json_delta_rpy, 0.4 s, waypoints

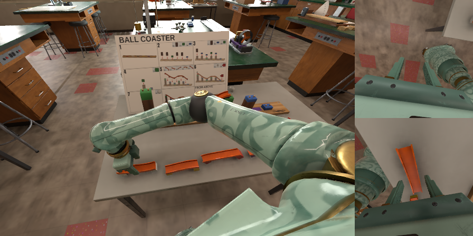R 439 -11 818, -5 -17 -98, 93 -36 1, 55. L 396 334 961, 1 -1 -100, -43 -90 0, 50. Base. Head -29 46. Camera 153 -39 1331, 60 -34 -72, -49 -87 0

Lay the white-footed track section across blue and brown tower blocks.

{"right": {"position": {"x": -1.2, "y": -0.7, "z": -37.1}, "rotation": {"roll": 1.0, "pitch": 0.3, "yaw": 0.0}}, "left": {"position": {"x": 0.1, "y": -0.3, "z": 0.0}}, "base": {"forward": -0.1, "left": 0.1, "turn_left": 0.0}}
